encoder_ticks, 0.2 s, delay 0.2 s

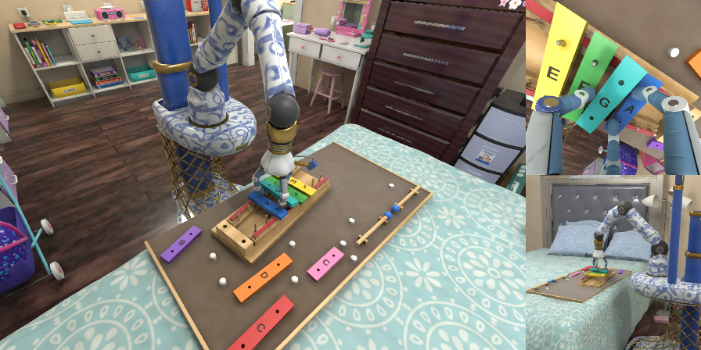R joints -16 37 -29 103 22 45 58, 525 -63 90, 1 -4 -100, 14 -99 4, 60, tips 0 -38 147, 33 19 146, -33 19 147. Torso joints 416. Base. Camera 900 -440 597, -58 51 -64, 65 76 1
1870,2470,1714,3219,2293,2559,2708,60,0,-38,147,33,19,146,-33,19,147,416,0,0,2048

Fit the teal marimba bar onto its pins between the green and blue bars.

1864,2455,1711,3249,2290,2543,2705,61,0,-38,147,34,19,147,-33,19,147,416,0,0,2048
